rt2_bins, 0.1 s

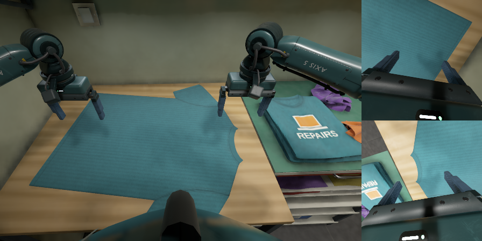R 497 -179 1001, 0 0 -100, 0 100 0, 110. L 493 299 991, 0 0 -100, 0 100 0, 110. Base. Head 0 46. Camera 110 0 1362, 70 0 -72, 0 -100 0

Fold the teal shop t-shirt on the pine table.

0 128 128 128 128 128 128 0 128 128 128 128 128 128 0 125 127 128 128 128
